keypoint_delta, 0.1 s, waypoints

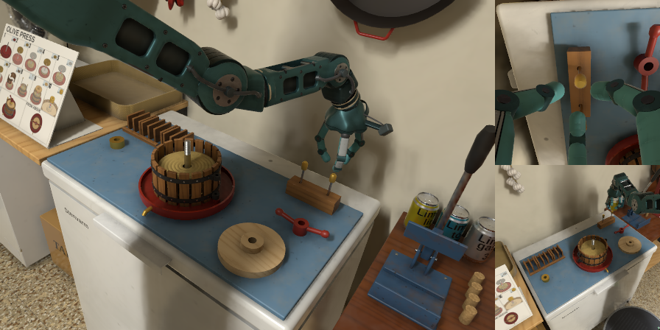R 254 454 751, 3 100 3, -93 3 -37, 32, tips 0 -25 152, 21 12 152, -21 12 152. Base. Camera 611, 5 54 84, 100 -8 0

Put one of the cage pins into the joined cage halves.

R499518497499500498508501501i500500500m500499500 B500500500
